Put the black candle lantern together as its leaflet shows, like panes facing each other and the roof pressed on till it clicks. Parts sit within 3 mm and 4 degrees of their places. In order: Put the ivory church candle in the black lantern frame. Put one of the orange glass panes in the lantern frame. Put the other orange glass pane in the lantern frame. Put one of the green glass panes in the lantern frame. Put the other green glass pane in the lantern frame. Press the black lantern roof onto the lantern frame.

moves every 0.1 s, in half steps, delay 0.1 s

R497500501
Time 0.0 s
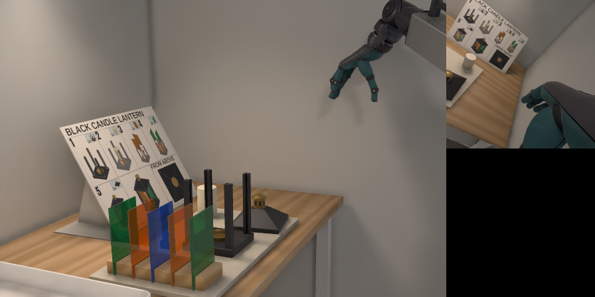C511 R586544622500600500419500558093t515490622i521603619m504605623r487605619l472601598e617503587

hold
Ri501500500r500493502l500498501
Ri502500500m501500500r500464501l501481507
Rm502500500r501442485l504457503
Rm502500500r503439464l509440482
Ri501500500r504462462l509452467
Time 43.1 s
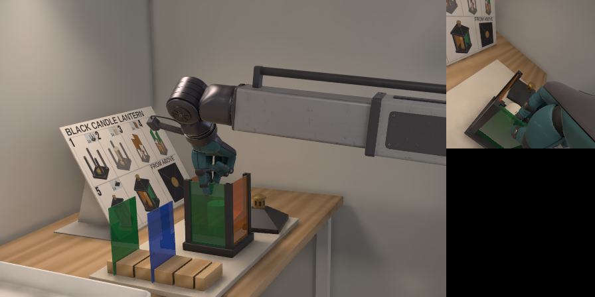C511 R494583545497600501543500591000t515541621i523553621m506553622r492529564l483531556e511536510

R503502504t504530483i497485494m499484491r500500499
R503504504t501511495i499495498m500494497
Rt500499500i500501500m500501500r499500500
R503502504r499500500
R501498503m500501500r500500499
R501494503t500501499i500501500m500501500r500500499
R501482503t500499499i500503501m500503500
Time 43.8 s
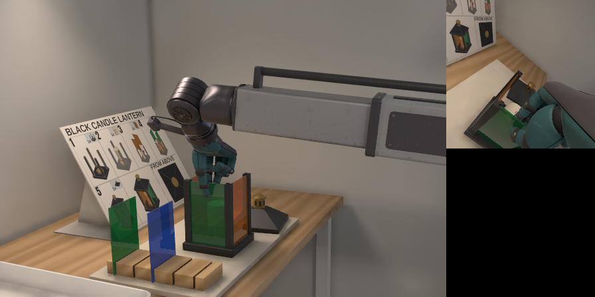C511 R495583545497600501543500590001t515538622i523554621m506554622r492529564l483531556e511536510

R501466503t500494499i500507502m500507500r500500503l500499504
R501442503t500490500i501510502m500510501r500499505l500500505
R497428501500496500500i501508501r500502509l500501509
R477438492500480500500t500496500m500505500l500501506
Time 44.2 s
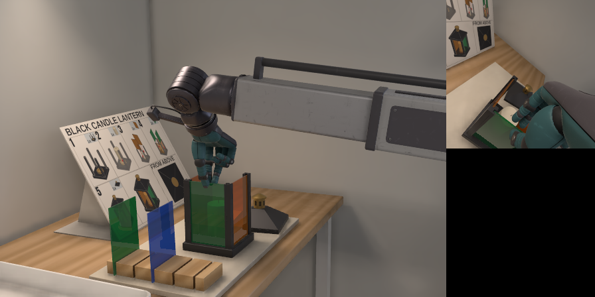C511 R495576545497600501543500590013t515533621i523561623m506561623r492528567l482530559e511530510

R455458483500462500500i500502500r500501504l500500506
R441478478500446500500r499501503l500500505
R440492477501438498500t500500501r499501503
R438498476500434500500r500501503
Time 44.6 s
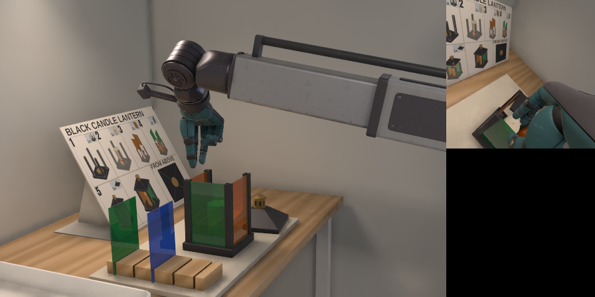C511 R487566542497600500519500598022t515529621i524565623m506566623r492530575l482531567e510521506

R438500476500434500500l500501502
R438502476500432500500
R438502476500432500500
R439502475499434502500l500501501
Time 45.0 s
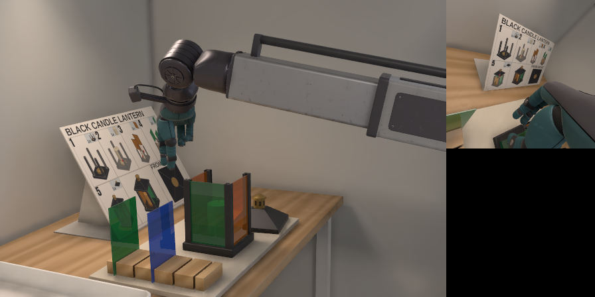C511 R474566537499600500472500596022t515529622i523566623m506566623r492531578l482532570e509521504

R441502476499434502500
R440506477499434502500
R440514477499434502500
R448528479499442502500
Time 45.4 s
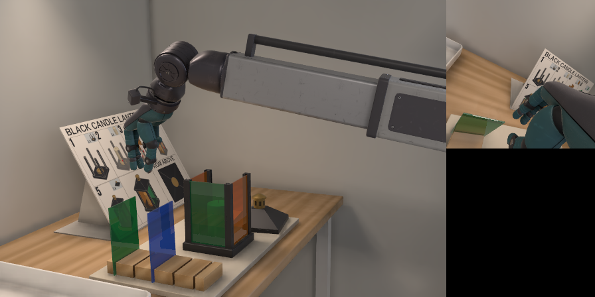C511 R461566531500600500430500571022t515529622i523566623m506566623r492531578l482532570e506521507

R458540485499452502500
R477542492499472502500
R492538498
R499522502
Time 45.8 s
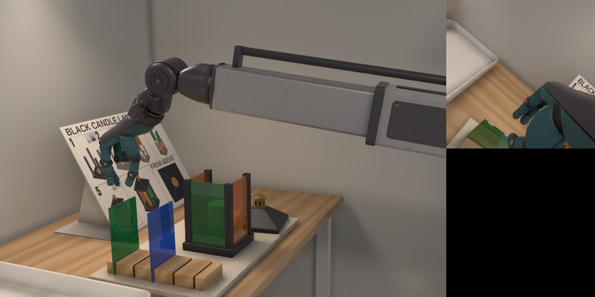C511 R452573527500600501410500544022t515529622i523566623m506566623r492531578l482532570e502527511

hold
hold
hold
R503512499t500505499i500494499m500497500
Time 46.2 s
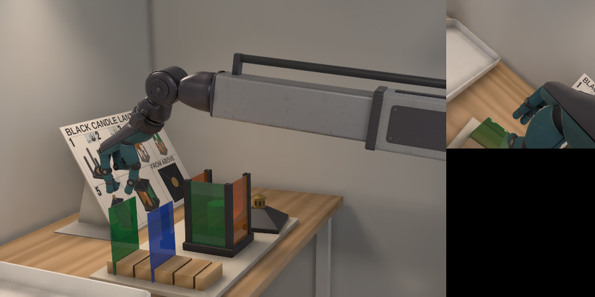C511 R451576527500600500410500544022t515529622i523566623m506566623r492531578l482532570e502530511

R504526500t500506500i500493499m500496501
R504540500m500496500
R504544502t500504500i500496499m500495500
R502538501t500504500i500496499m500494500
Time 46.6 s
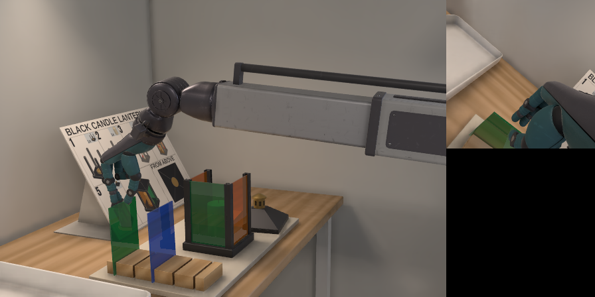C511 R452582527500600500410500544011t515534622i523559622m506562623r492531578l482532570e502534510

R501526503t500505500
Rt500505500i500501500m500495500
Rt500505500i500499500m500495500
Rt500505500i500501501m500495500
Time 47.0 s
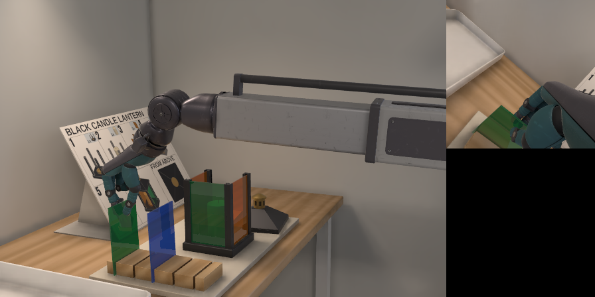C511 R452587527500600500410500544002t515539622i523557621m506556623r492531578l482532570e503539510

Rt500500499i500502500m500500499
Ri500499500m500500499
Ri500496499
hold
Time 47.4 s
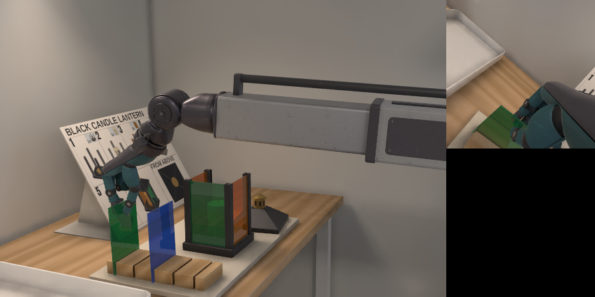C511 R452587527500600500410500544002t515539622i524557622m506556623r492531578l482532570e503539510

Ri500499500
Rt501507498m500497499r500500499l501500500
Rt502511496i499498499m500495497r500499496l501499496
Rt502511496i499496499m500494497l502499496
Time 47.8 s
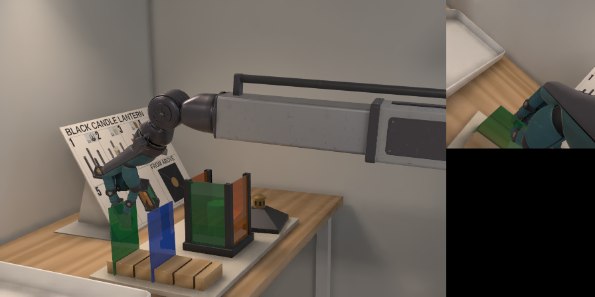C511 R452587527500600500410500544000t515540622i524555621m506555623r492531578l482532570e503539510

Rt502513494i499493498m499492496r500499496
Rt503525487i497487495m498486493r500499496l501499496
R501496503t506537476i495481492m498479488r500499496
R501480503t507537475i495481491m499479487r500499496l501499496
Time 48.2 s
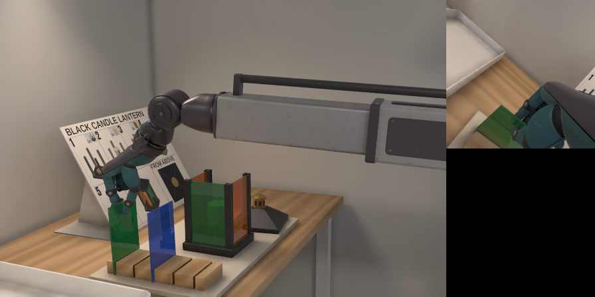C511 R452587527500600500410500544000t514541621i523554621m504554622r492530573l483531564e503539510

R501460503t507538474i495481491m500479487r500499496l501500496
R500430500r500499496
R500406500r500499496l501500497
R501394503t507538474r500499496l500500498
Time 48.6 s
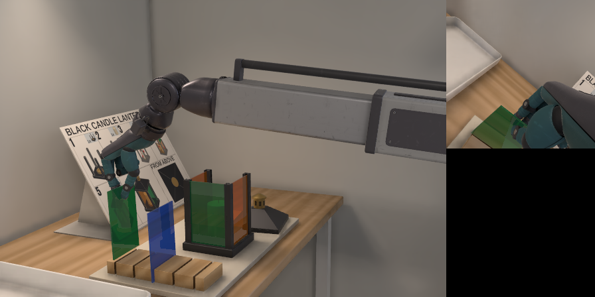C511 R452576527500600500410500544000t515541621i525553621m506553622r492529569l484530560e503532510

R503390504
R503392506498506499500
R511396510498516499500r500501498l500501499
R526410523500534500500
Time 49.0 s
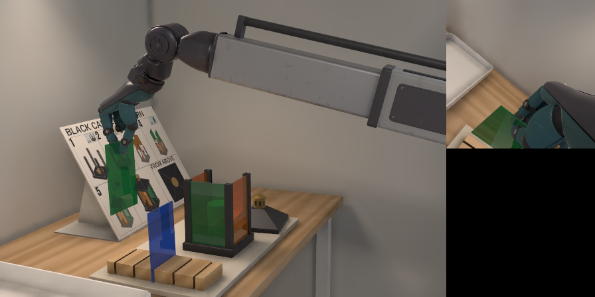C511 R453553528500600500412500547000t515542621i525553621m506553622r492528566l483530558e502512511

R544432537501552498500
R560454549501562498500i494481491r499501498l501500500
R568474556500564500500
R573490559500564500500
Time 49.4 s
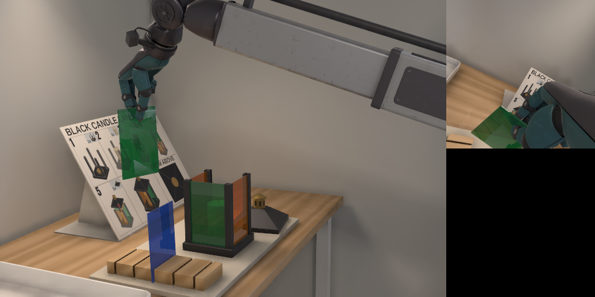C511 R462540535500600500435500576000t515542621i524553621m506553622r492529564l483531557e505499509

R575496560501566498500
R572500560501564498500
R574502561501564498500
R574502561501564498500
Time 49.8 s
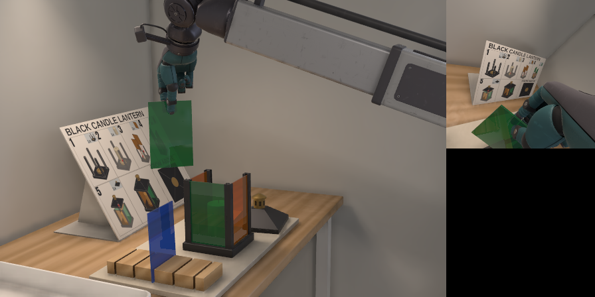C511 R478539547499600500477500597000t515542621i524553621m506553622r492529564l483531556e510498513

R572500560501564498500
R574502561499566497500
R571506558499562497500
R568512556500550496500
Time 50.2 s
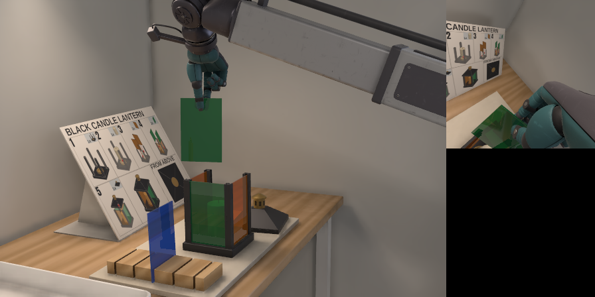C511 R493540559499600499523501597000t515542621i524553621m506553622r492529564l483531556e513498521

R562518550501534498500
R544522537501518498500
R525522522
R509516509
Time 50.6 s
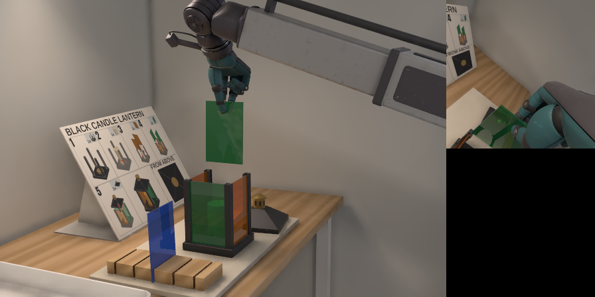C511 R504543568499600500543500590000t515542621i524553621m506553622r492529564l483531556e517501530

hold
hold
hold
R500502500
R501506498503500499500
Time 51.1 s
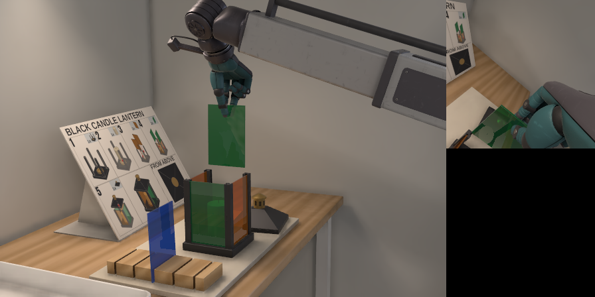C511 R505545569500600500543500590000t515542621i524553621m506553622r492529564l483531556e517502531

R500508496505498498500
R500508496
R501510498
R501512503
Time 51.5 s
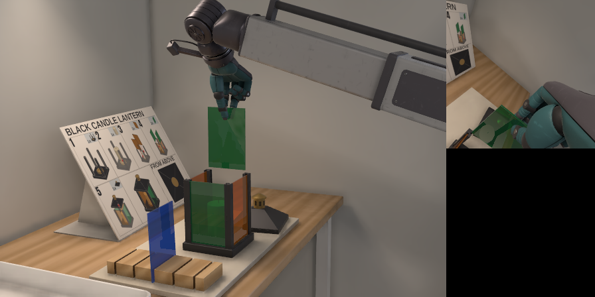C511 R505546568501600503543497590000t515542621i524553621m506553622r492529564l483531556e517505529

R501512503t506537475i495480490
R501508503
hold
hold
